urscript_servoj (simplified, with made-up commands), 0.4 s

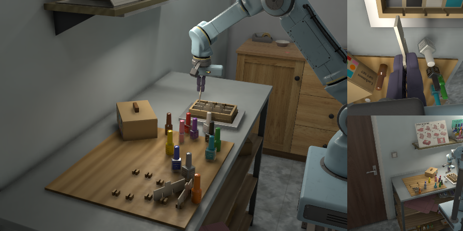R joints 10 37 -10 90 -9 63 35, 591 -159 146, 0 0 -100, -97 -26 0, 2. Torso joints 535. Base. Camera 186 1133 634, 34 -85 -41, -93 -37 2
servoj([0.1771, 0.6417, -0.1752, 1.5738, -0.1630, 1.0993, 0.6163])
rq_move(246)
set_torso([0.535])
set_base([0.000, 0.000, 0.0000])

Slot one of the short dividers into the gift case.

servoj([0.2924, 0.7644, -0.1944, 1.4855, -0.1131, 1.0577, 0.7009])
rq_move(255)
set_torso([0.536])
